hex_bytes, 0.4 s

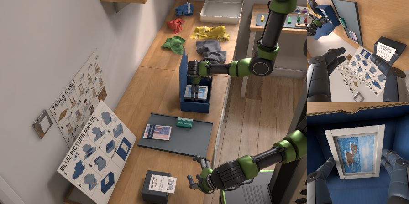R 141 1164 1264, 0 100 0, -22 0 -97, 105, tips 0 -62 146, 12 60 147, -12 60 147. L 66 1017 641, -35 53 77, -46 63 -63, 59, tips 0 38 146, 12 -38 147, -12 -38 146. Base. Camera 1221, -7 70 72, 100 10 0

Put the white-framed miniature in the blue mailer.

8037FD92D8008008004A38008008008008008008008008007FE7FF804800800800878800800800800800800800800800800800800
